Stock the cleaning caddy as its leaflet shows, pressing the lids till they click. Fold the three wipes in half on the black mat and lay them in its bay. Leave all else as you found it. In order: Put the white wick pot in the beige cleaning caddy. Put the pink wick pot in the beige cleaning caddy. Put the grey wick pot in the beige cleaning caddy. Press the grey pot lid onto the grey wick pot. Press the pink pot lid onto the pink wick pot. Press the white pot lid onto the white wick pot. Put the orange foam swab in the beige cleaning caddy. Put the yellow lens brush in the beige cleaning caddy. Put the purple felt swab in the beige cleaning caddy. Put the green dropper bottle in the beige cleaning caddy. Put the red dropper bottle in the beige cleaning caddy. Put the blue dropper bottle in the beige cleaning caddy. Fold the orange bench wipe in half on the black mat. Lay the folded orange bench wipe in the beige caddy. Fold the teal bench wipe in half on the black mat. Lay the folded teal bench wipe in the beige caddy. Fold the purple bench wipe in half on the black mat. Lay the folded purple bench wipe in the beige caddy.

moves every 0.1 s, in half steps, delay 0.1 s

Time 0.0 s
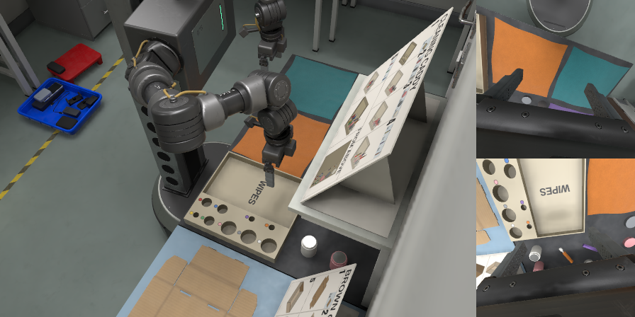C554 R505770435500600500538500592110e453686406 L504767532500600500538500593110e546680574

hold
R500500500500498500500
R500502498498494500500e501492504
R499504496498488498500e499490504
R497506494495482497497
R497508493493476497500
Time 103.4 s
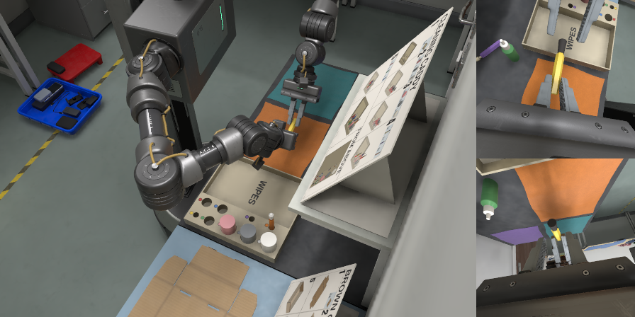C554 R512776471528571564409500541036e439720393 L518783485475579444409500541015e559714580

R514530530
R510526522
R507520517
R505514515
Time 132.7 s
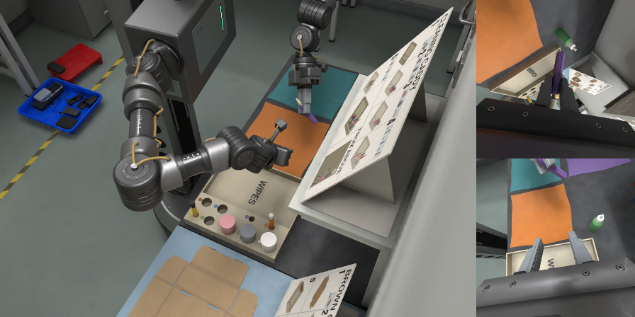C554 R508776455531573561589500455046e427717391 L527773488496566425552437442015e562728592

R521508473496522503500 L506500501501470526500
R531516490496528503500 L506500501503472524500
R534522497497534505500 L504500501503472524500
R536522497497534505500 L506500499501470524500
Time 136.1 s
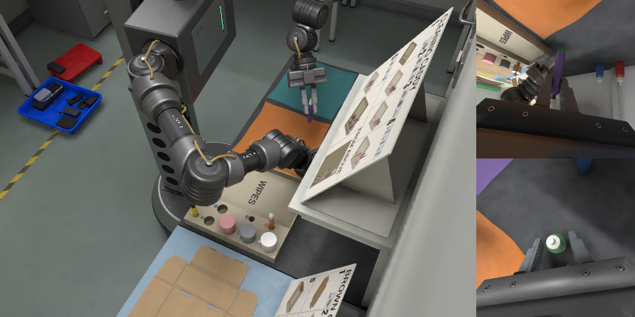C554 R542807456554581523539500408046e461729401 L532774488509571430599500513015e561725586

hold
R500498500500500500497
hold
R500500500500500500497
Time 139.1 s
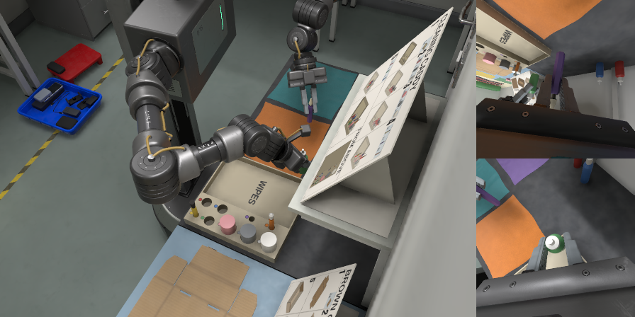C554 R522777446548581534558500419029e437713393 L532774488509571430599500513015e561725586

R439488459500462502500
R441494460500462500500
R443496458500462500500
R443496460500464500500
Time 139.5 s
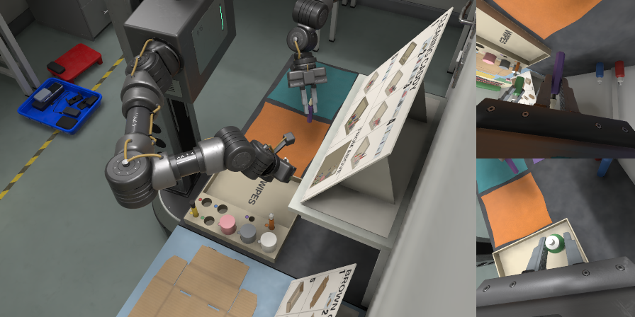C554 R510775437537581546578500437029e424714391 L532774488509571430599500513015e561725586

R446496462500466500500
R453496468500472500500
R462498475500478502500
R474498483498484502500
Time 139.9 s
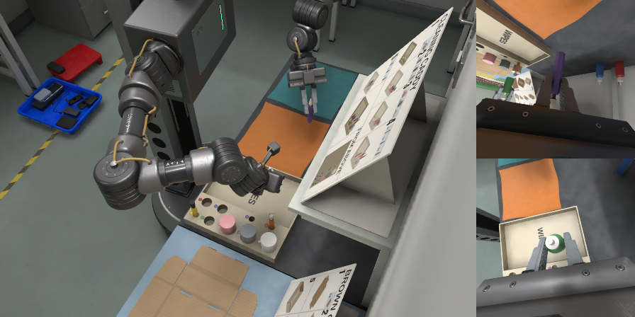C554 R499774430527580553589500455029e418714391 L532774488509571430599500513015e561725586

R483498487498488500500
R491500494
hold
R500500500500500502500
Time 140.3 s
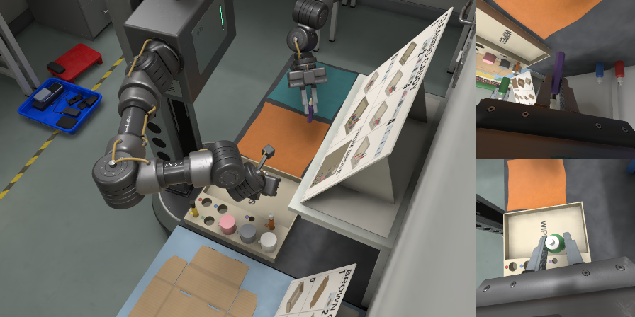C554 R496774427523581554592500462029e417714391 L532774488509571430599500513015e561725586

hold
hold
B500500496
B500500486
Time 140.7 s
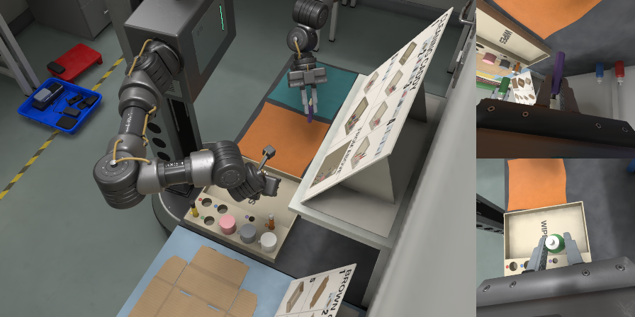C554 R496774427522581555592501462029e418714391 L532774488509571430599500513015e561725586

B500500470
R496500499 L497500496 B500500455
B500500443
R495500497 B500500434
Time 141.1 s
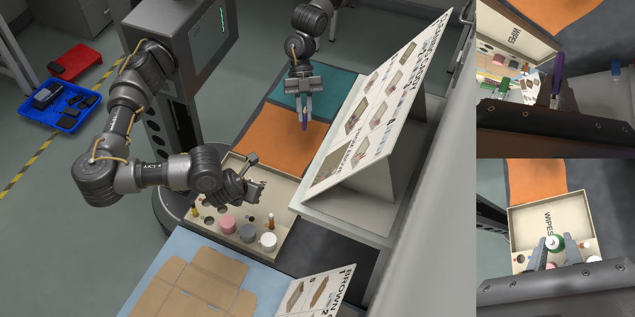C554 R483774421527581552588501453029e405714393 L525774478502571429600500503015e564725576

L498498500 B500500428
R498498500 L498498500 B500500428
B500500430
B500500436
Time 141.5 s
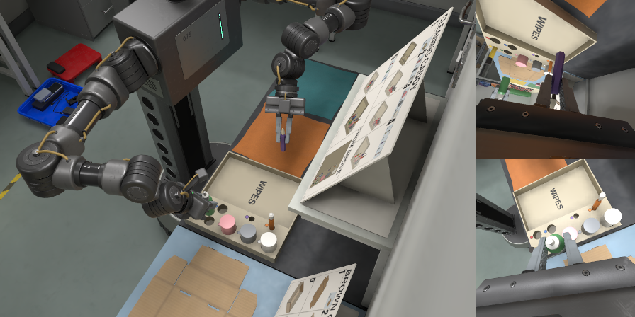C554 R454774412538581545576501435029e372714401 L507774459487571431598500482015e565725547

B500500444
B500500456
B500500471
R504498501 L505500503 B500500487
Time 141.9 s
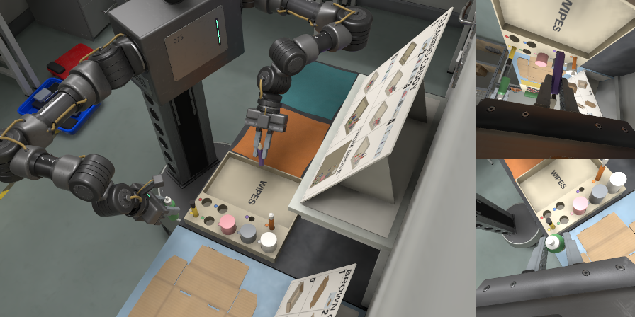C554 R432774410544581539565500424029e347714412 L491774447477571434594500467015e562725523

R507500503e502492500
hold
hold
hold
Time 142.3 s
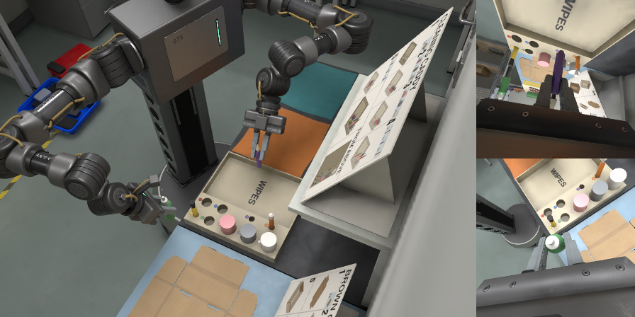C554 R431774410545581538564500423029e344713414 L491774447476571434594500466015e562725521

hold
hold
R502498500
hold
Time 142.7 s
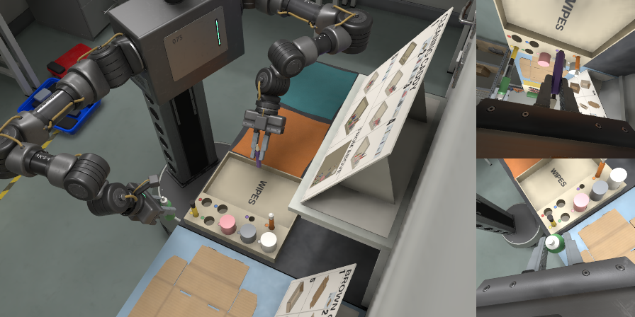C554 R431774410545581538564501424029e344713414 L490774447476571434594500466015e562725521

hold
hold
L498504490
L496510478500498500500
L491518463500496500500
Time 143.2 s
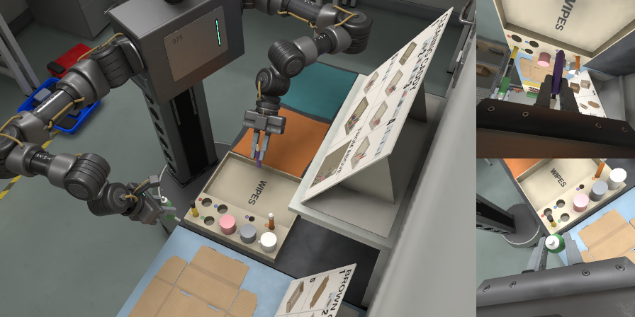C554 R431774410545581538564501424029e344713414 L490774446476571434594500466015e562726520

L486524450500494500500
L485530434500492500500
L483536424498492500500
L480538420498492500500
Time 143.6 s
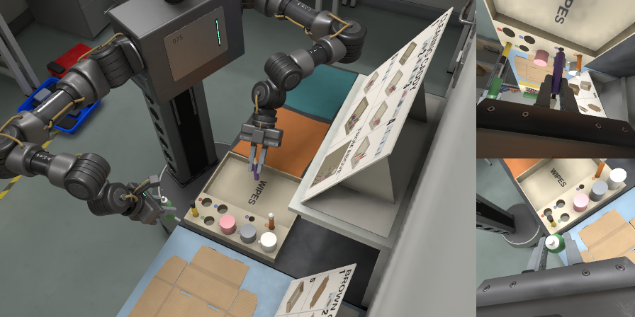C554 R431774410545581538564501424029e344713414 L488779436478571433595500469015e556730514

L481538422498492500500
L485538434e455522468
L489538451498496498500
L492536471
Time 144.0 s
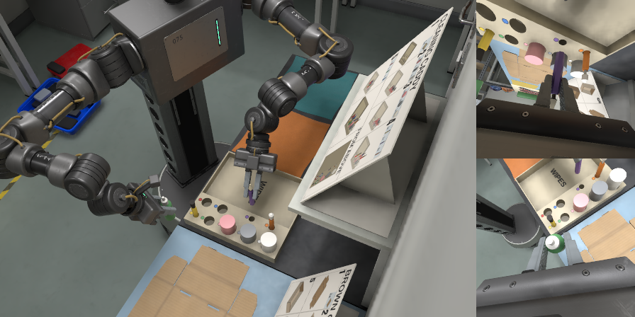C554 R431774410545581538564501424029e344713414 L484787421481571432596500474015e546736507

L496532489500498500500
L499528496
L500522498
L500512498
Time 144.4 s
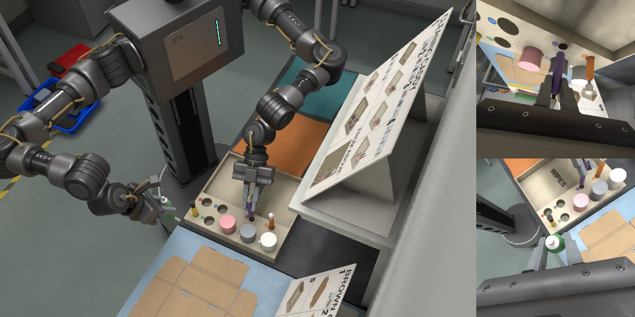C554 R431774410545581538564501424029e344713414 L483794417483571432597500475015e543740505

hold
hold
hold
L502504502
L504508499
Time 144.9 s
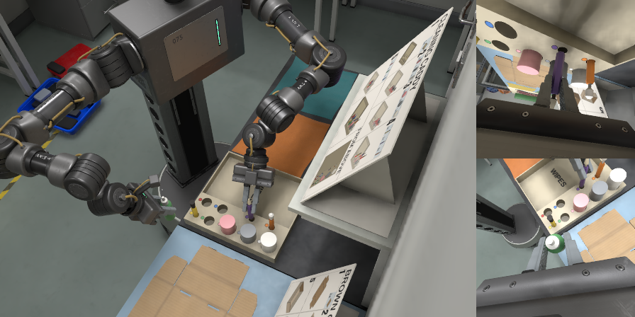C554 R431774410545581538564501424029e344713414 L483795416483571431597500475015e543742505

L502510500
L500508500
L500508502
L500508502
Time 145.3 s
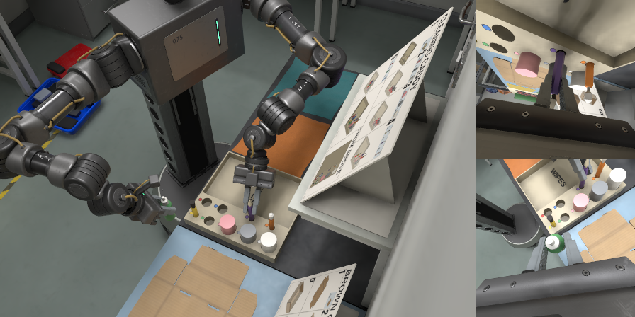C554 R431774410545581538564501424029e344713414 L484797416483571432597500475015e543743505

hold
hold
hold
L500506500
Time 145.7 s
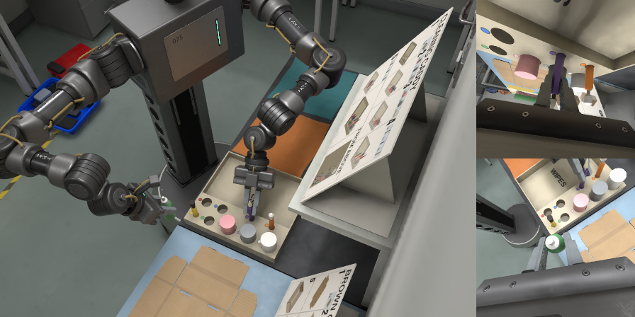C554 R431774410545581538564501424029e344713414 L484798416483571431597500475015e543744506

L500512500
L500516500
L500514500
L500514500
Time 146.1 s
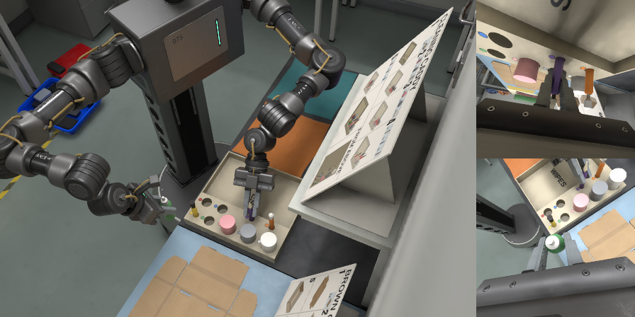C554 R431774410545581538564501424029e344713414 L484801416483571432597500475015e543745506

L500512500
L500508502
hold
hold
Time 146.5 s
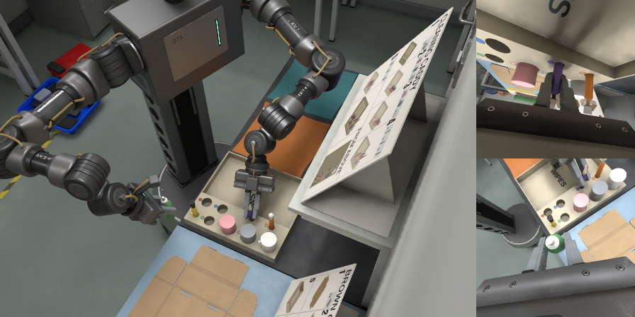C554 R431774410545581538564501424029e344713414 L484803416483571432597500475015e542747506

L500500500
hold
L500500500500500500521
hold
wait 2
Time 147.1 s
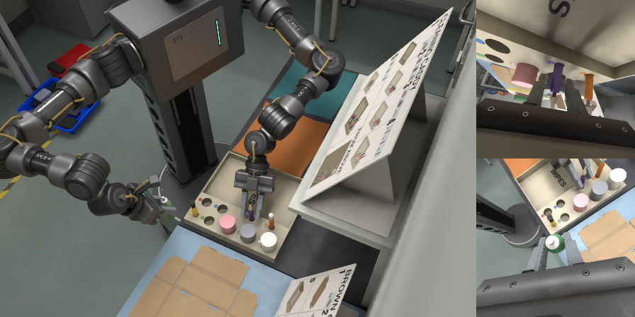C554 R431774410545581538564501424029e344713414 L484803416483571432597500475036e542747506

hold
hold
L504492509
L506484519e516486507
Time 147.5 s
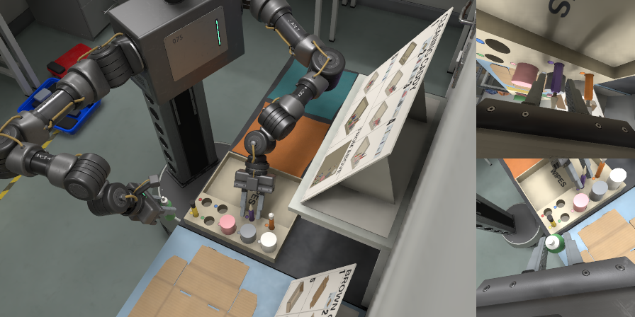C554 R431774410545581538564501424029e344713414 L484803416483571432597500475036e542747506

L510474531e523482512
L512468539e530478517
L517464544e532476520
L524462548499502496500e537470523
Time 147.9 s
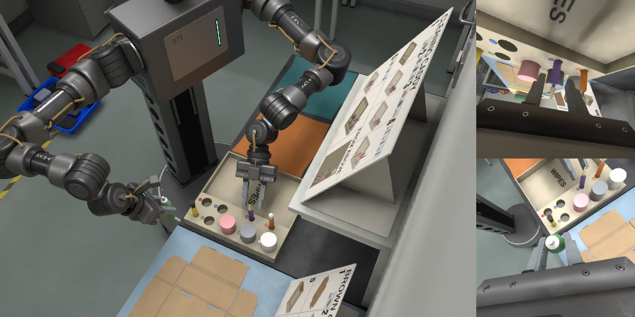C554 R431774410545581538564501424029e344713414 L486797423483571431597500475036e547744509

L540466551497506486500e540468529
L552470549496508480500e543462532
L539480531497506486500
L517492513499504494500
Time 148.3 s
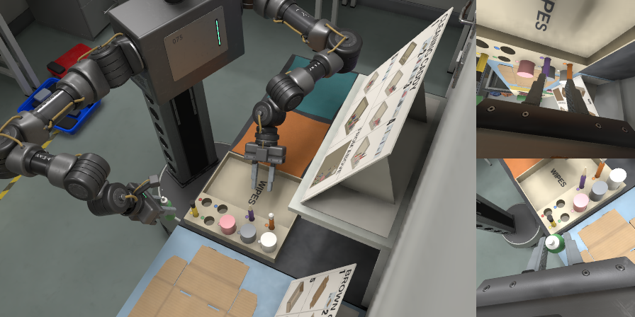C554 R431774410545581538564501424029e344713414 L494791433487571430595490472036e555737514

hold
hold
hold
L524490518499508486500
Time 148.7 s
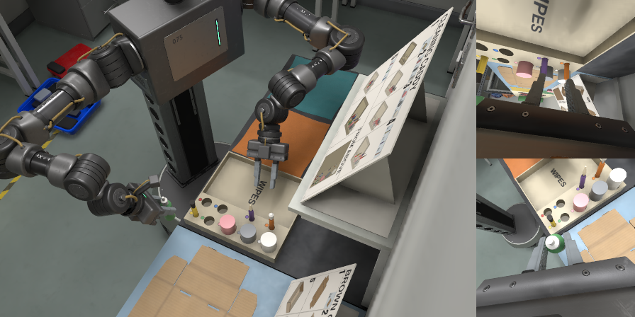C554 R431774410545581538564501424029e344713414 L495790433487571431595489471036e557736516

L545482534497516474500
L550480535496520468500
L538486527498522470500
L528488519498522470500
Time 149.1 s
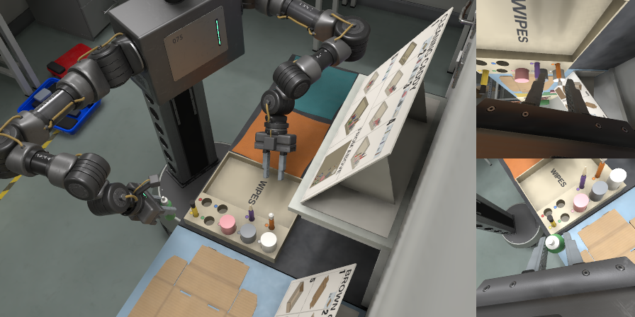C554 R431774410545581538564501424029e344713414 L502787439491571430588473461036e561731520

L524490518498524470500
L526490517498524468500
L526490519498524470500
L528490519498522470500
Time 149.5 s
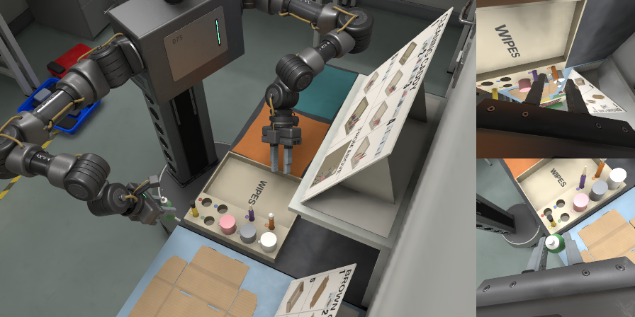C554 R431774410545581538564501424029e344713414 L507785443495572431572454448036e563726523

L528492519500522469500
L530496519500524469500e512476520
L532496520501524471500
L539498521503524471500
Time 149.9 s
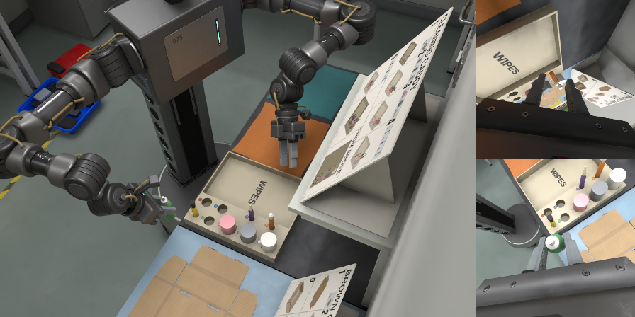C554 R431774410545581538564501424029e344713414 L514784447499572431551441437036e566722526

L543502522503524471500
L545504522503524471500
L545506522504524471500
L545506522504524469500
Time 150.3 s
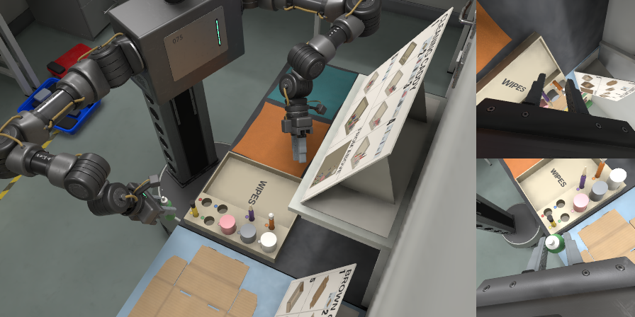C554 R431774410545581538564501424029e344713414 L522784451503573432526434430036e570720532

L545506524504522471500
L545506524503522471500
L549504523504524471500
L549506521504524471500e516492531
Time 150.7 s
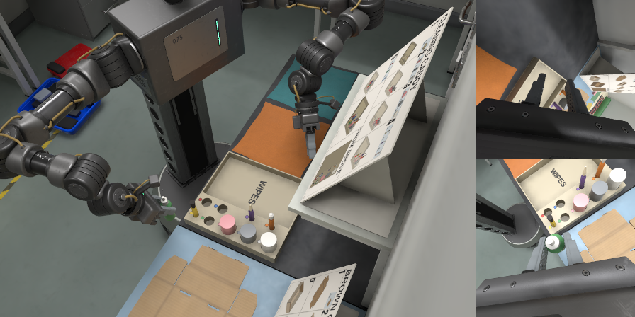C554 R431774410545581538564501424029e344713414 L531785456507574433500433425036e573719539

L549506521504524471503
L547506523506524470500
L545506524507522472500
L529502515505514483500
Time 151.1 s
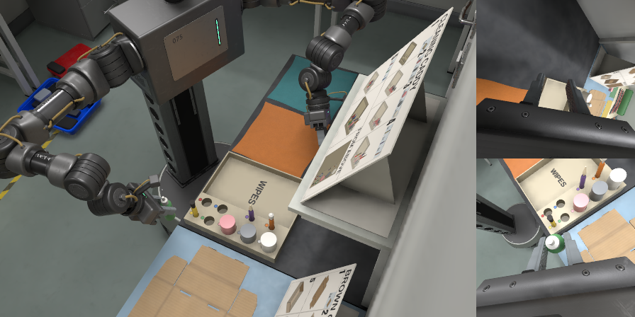C554 R431774410545581538564501424029e344712414 L541787461512575435473440425039e577718546

hold
hold
hold
hold
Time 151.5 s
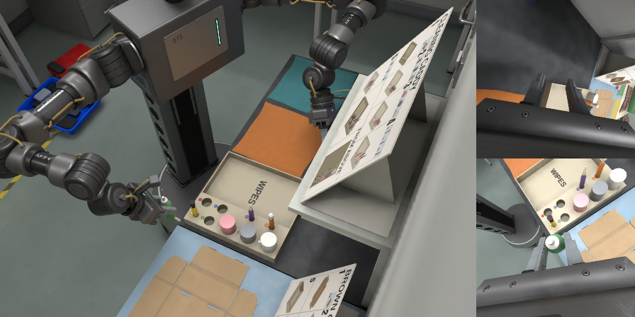C554 R431774410545581538564501424029e344712414 L544787462513576436467442425039e578718549

hold
R507500503500496500500 L520502510504510487500
R515502503500492500500 L540504519508518476503
R525506505500486500500 L552506525509522472500
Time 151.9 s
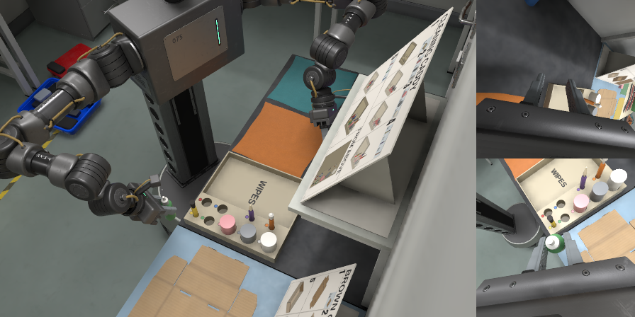C554 R432774410544581539566501425029e345712414 L546787463514576437461446426039e578718550

R534508508500480500500 L550508525509524472500
R545510512500472500500 L550508525511524471500
R551512512500468500500 L549506523511524471503e508494529
R557514511500466500500 L555506522511522471500e506492533
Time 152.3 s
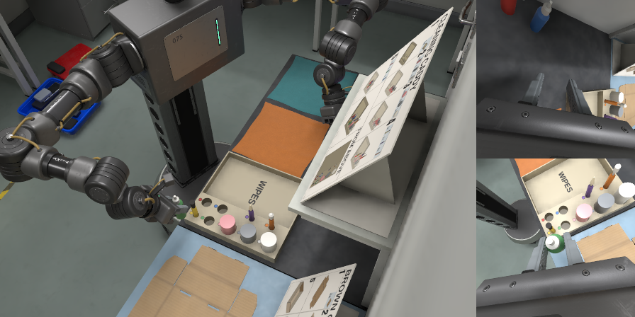C554 R439776412537581546577501436029e355710410 L557789468520577439439461431045e580718557

R558516513500466500500 L563508520511522471500e507496535
R550528519498470500500 L577512518511520471500
R541538525498478500500 L588516512511518473500
R526546528500488500500 L593518506510514476500
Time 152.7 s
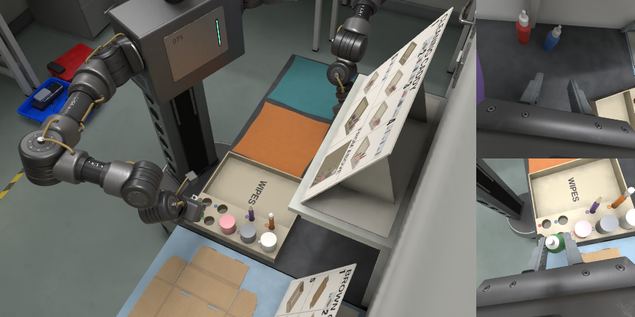C554 R450780415526581552589501455029e373708405 L571791472526577442423480439045e581717563

R513548524 L594518502510512480503
R504546520 L591518497509510482500
R502542512500500498500 L584520492507508484500
R502536508 L566522483506504489500e497510484
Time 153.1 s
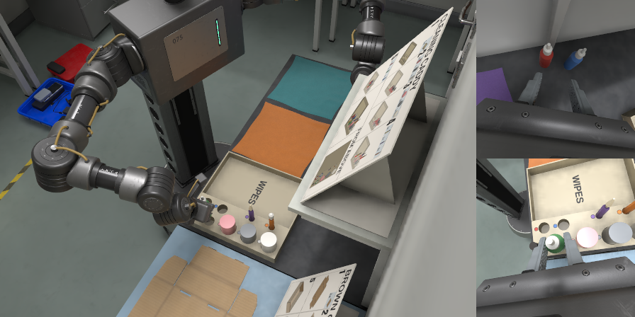C554 R453790420524581554591501458029e379713403 L590795472532577445417495445048e582720568

R500530502 L546522473503502493500e495508473
R500524500 L525516471e496508470
R500520498 L514512477e496508478
R500512500
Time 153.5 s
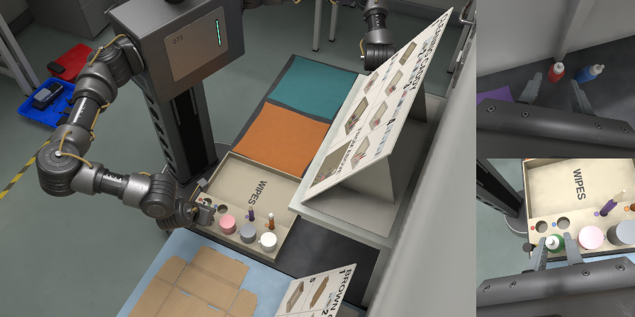C554 R453796420524581554591500458029e379717403 L599799467534577446416500446048e582722563

L502502498
hold
hold
hold
R500504500 L503506495
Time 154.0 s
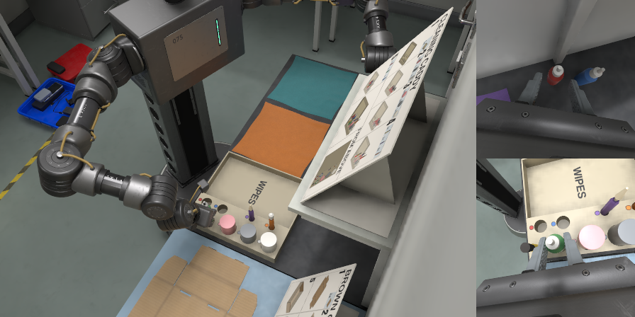C554 R453797420524581553591500458029e380718403 L599799466534577446416500446048e581723562

R500508502 L506512491
R500510502 L508518488
R500508500 L508520486500500500497
R498508500 L508520486
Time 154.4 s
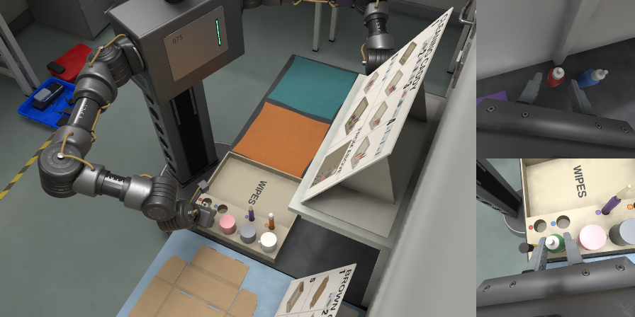C554 R453799420524581554591500458029e380718403 L600802465534577446416500446048e581724560

R498508500 L508520486500500500496
L508518488
L506514489
L503508493
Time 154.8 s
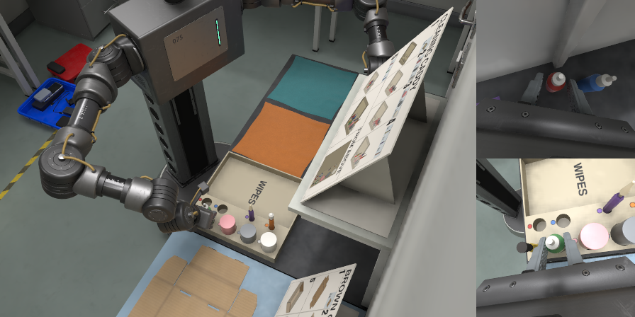C554 R453800420524581554591500458029e380719403 L602806462534577446416500446044e580727557

hold
L500500502
hold
hold
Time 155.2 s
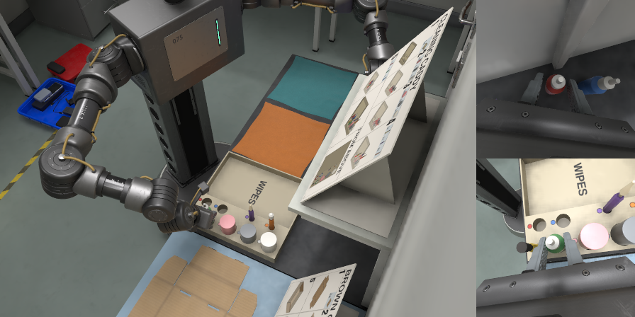C554 R453800420524581553591500458029e380719403 L602807461534577446416500446044e580728556

R500506500
R500512500
R500516500
R500516500
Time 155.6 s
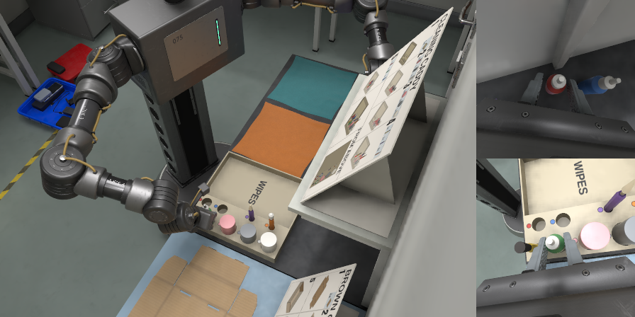C554 R453802420524581554591500458029e380720403 L602807461534577446416500446044e580728556

R500514500
R500512500
R500508500
hold
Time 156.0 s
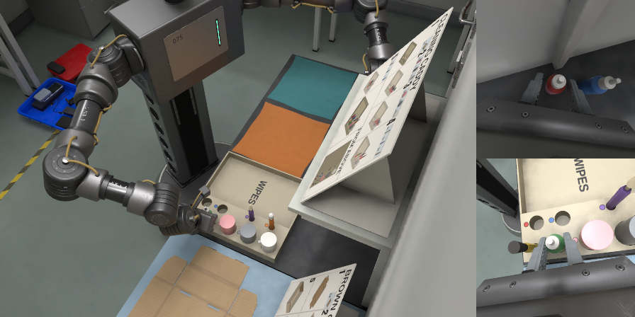C554 R453805420524581554591500458029e381722402 L602807461534577446416500446044e580728556

hold
hold
R498500500500500500507 L500500500500500500497
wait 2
L500498500500500500497
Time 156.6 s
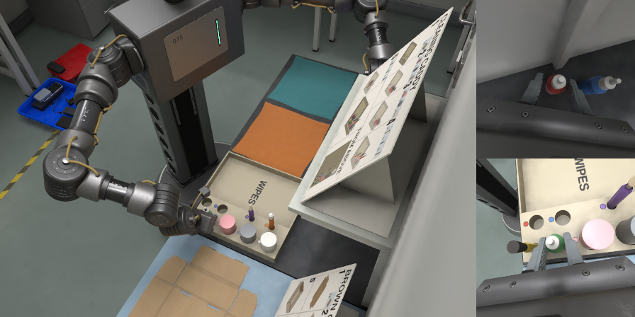C554 R453805420524581554591500458035e381722402 L602807461534577446416500446041e580728556

hold
L500500500500500498497
hold
L498500500500500500497
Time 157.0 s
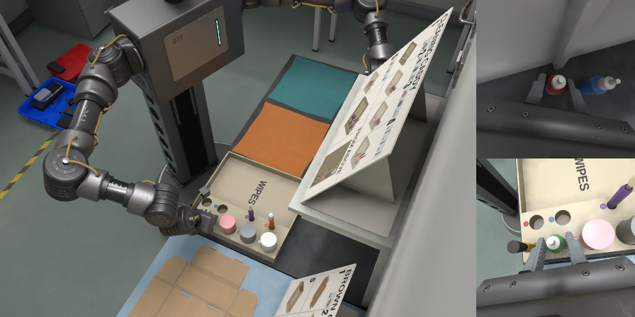C554 R453805420524581554591500458036e381722402 L602807461535577446416500446035e580728556

hold
L500498500500500500497
hold
L500500500500500500497
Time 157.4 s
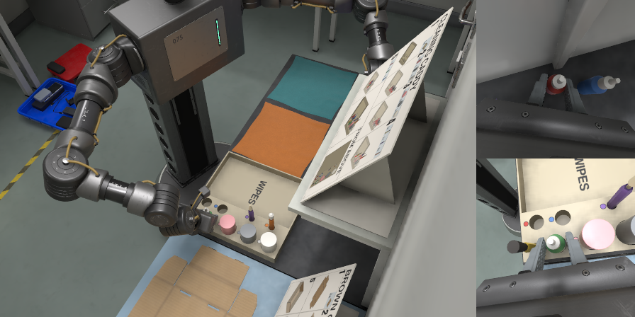C554 R453805420524581554591500458036e381722402 L602807461535577446416500446029e580728556

L500500500
L500500500500500500497
hold
L500500500500500500497
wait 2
R499492496 L498490502
R496484491 L495478507
R493476485 L486468513500502500500
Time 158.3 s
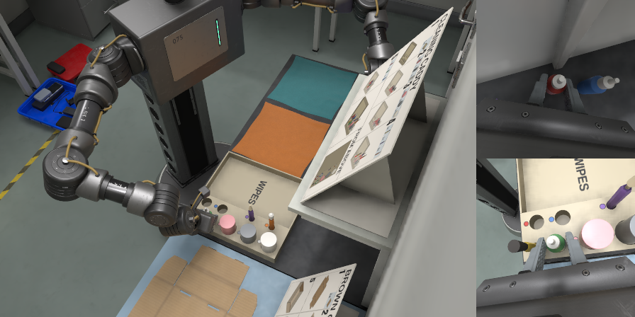C554 R453804420524581554591500458036e381722402 L602806461535577446416500446029e580728556

R491474483 L470466522500504500500
R493472483 L451464530500508500500
R491472483 L434466539500510500500
R490468482500502500500 L424468541500512500500e507472535
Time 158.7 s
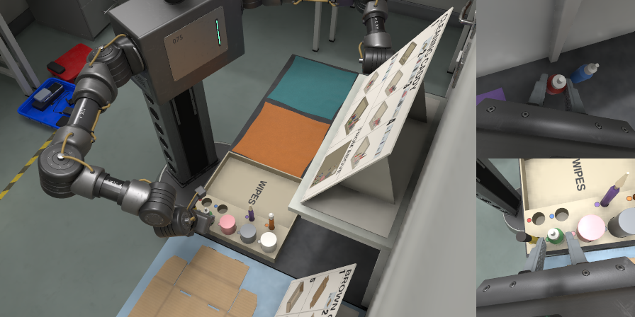C554 R451799416524581554591500458036e380719403 L595799466533577445414500449029e581723561

R487464476500504500500 L418470538500512500500
R482456469498512500500 L412472531500514500500
R474448462498520502500 L406476518500518502500
R470444459496526503500 L403480505500518502500
